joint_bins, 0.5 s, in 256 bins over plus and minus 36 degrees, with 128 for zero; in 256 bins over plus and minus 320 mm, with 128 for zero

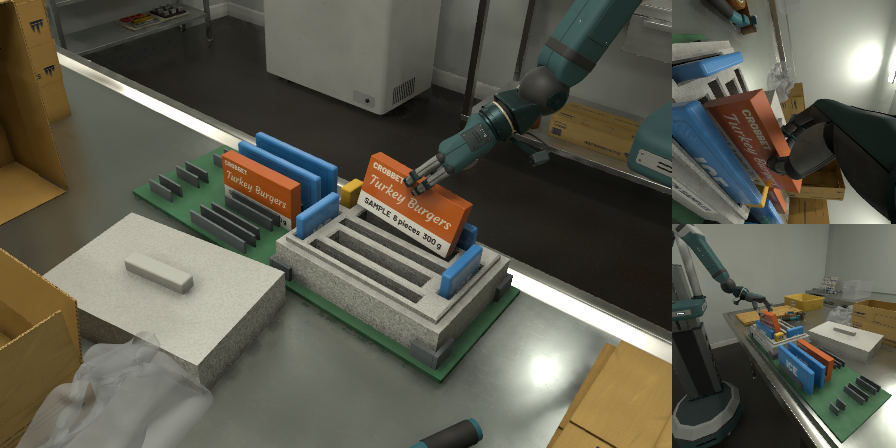R joints -67 30 121 -31 -43, 306 537 189, 57 27 -78, -18 96 20, 23, tips 15 27 124, 22 64 125, 4 65 126. Torso joints 732. Base. Camera -241 1207 745, 60 -53 -60, -65 -76 2

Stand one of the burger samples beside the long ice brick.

127 130 131 122 128 20 128 128 128 128 128 128 128 128 128 128 128 128 128
